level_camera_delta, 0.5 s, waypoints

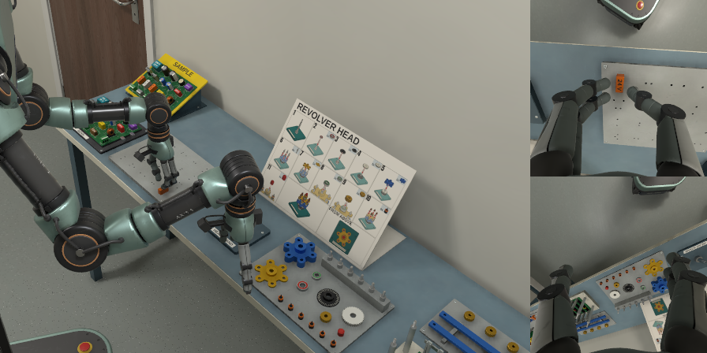R -1 1002 928, 0 100 0, -30 0 95, 126, tips 0 -75 146, 12 74 147, -12 74 147. L -224 1198 1408, 3 100 -5, -68 6 73, 23, tips 0 21 145, 12 -19 147, -12 -19 147. Base. Camera 1245, 4 64 77, 100 -6 0

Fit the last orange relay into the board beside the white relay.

R500500500500500500500 L499524501501501499490t500496500i500505500m500505500 B500500500
